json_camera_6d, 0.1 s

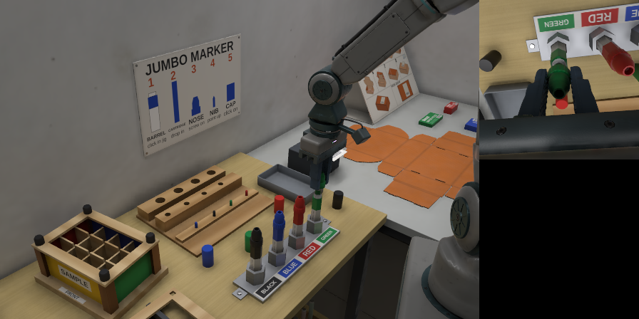R 177 48 968, 0 87 49, -69 35 -63, 23. Camera 652, 0 -87 -49
{"arm": {"position": [0.177, 0.048, 0.968], "rotation": [0.724, 0.341, -0.600, -0.690, 0.352, -0.632], "gripper": 0.023}}

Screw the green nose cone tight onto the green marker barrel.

{"arm": {"position": [0.176, 0.049, 0.970], "rotation": [0.722, 0.342, -0.602, -0.692, 0.351, -0.631], "gripper": 0.000}}
